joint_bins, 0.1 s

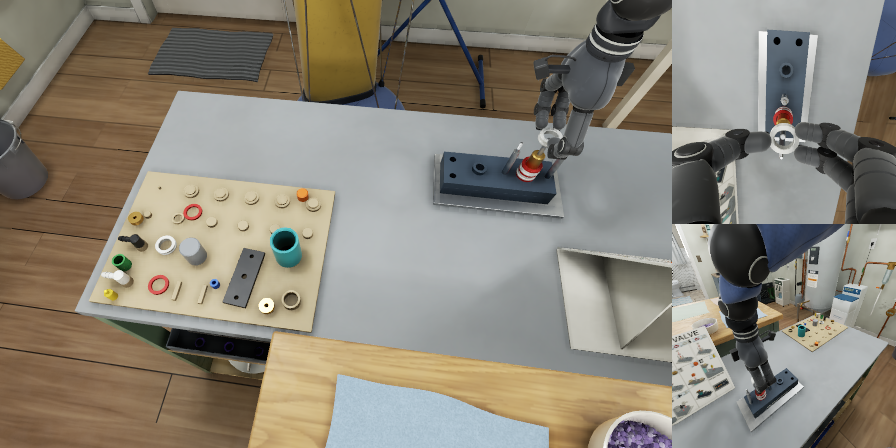R joints 111 0 -124 78 -60 27 12, 855 122 162, 1 0 -100, -92 40 0, 26, tips 0 -26 158, 15 22 160, -15 24 161. Torso joints 673. Base. Camera 1214 -357 704, -47 11 -88, 26 96 -2

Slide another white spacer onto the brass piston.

127 128 128 128 128 127 128 19 128 128 128 128 128 128 128 128 128 128 128 128 128
